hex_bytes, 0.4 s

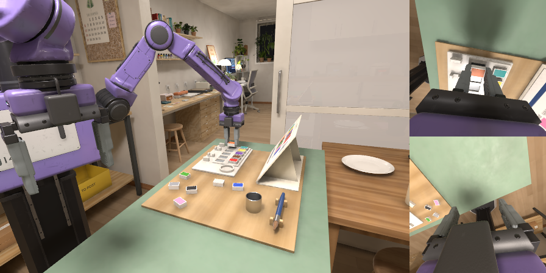R -209 141 299, 0 100 0, -68 0 -73, 94. L 101 319 882, 0 100 1, 90 0 -44, 31. Base. Camera 371, -2 31 95, 100 5 0

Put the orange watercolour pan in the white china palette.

80080080080080080000081280B8967F67E77FEBDF800800800
